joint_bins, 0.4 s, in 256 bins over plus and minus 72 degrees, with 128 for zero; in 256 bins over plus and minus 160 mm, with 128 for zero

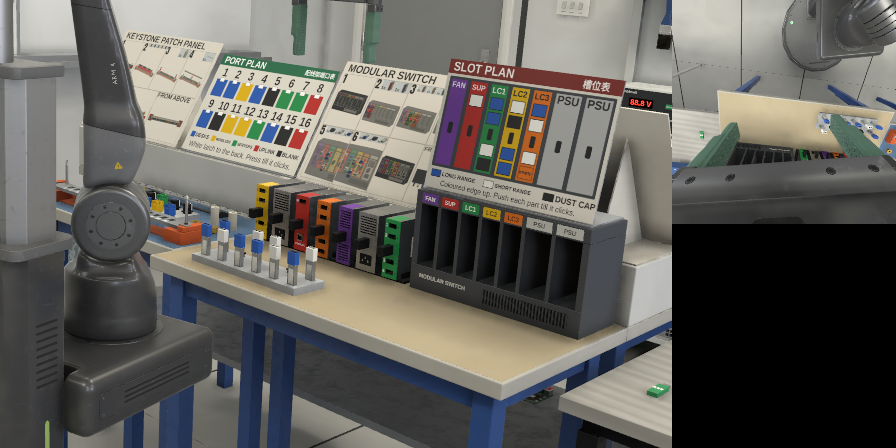R joints 49 2 70 0 109 -49, 218 -285 460, 0 0 -100, 0 100 0, 110. Torso joints 405. Base. Camera -1108 -1046 574, 85 47 -24, 50 -86 7

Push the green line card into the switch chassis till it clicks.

128 128 127 128 129 128 255 114 128 128 128
